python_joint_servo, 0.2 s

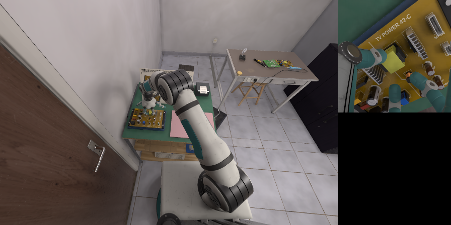R joints -30 55 79 0 44 -144, 609 323 86, 2 1 -100, -100 10 -2, 44, tips 0 -30 146, 109 -35 133, 18 24 146, -18 25 147, -110 -36 132. Torso joints 761. Base. Camera 16 188 896, 58 -1 -82, -2 -100 0
arm.servo_j([-0.530, 0.967, 1.384, 0.002, 0.763, -2.516])
arm.gripper.move(0.044)
arm.move_thumb(0.000, -0.030, 0.146)
arm.move_index(0.109, -0.035, 0.133)
arm.move_middle(0.018, 0.024, 0.146)
arm.move_ring(-0.018, 0.025, 0.147)
arm.move_little(-0.110, -0.036, 0.132)
torso.move(0.761)
base.move(0.000, 0.000, 0.000)

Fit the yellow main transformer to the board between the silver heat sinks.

arm.servo_j([-0.500, 0.863, 1.505, 0.001, 0.746, -2.509])
arm.gripper.move(0.060)
arm.move_thumb(0.000, -0.038, 0.146)
arm.move_index(0.113, -0.036, 0.129)
arm.move_middle(0.022, 0.031, 0.146)
arm.move_ring(-0.022, 0.031, 0.146)
arm.move_little(-0.112, -0.037, 0.130)
